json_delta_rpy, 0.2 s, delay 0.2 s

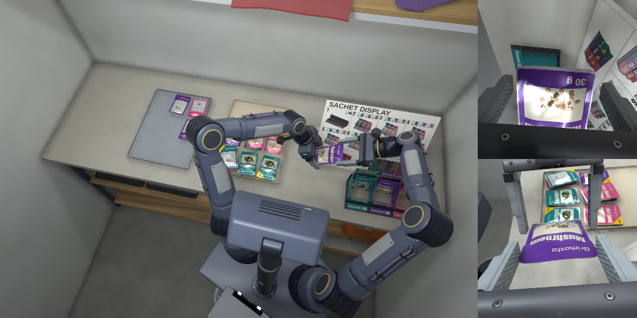R 490 14 252, -34 78 -52, 92 40 0, 80. L 462 80 210, 21 -48 -85, 92 39 0, 92. Base. Camera -139 -43 1305, 34 30 -89, 57 -82 -5

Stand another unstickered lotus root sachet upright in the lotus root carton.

{"right": {"position": {"x": 8.3, "y": -30.5, "z": 16.4}, "rotation": {"roll": -3.8, "pitch": -8.9, "yaw": 5.2}, "grip": 0.70}, "left": {"position": {"x": -3.9, "y": 33.3, "z": 0.1}, "rotation": {"roll": 1.5, "pitch": 5.7, "yaw": 8.4}}}
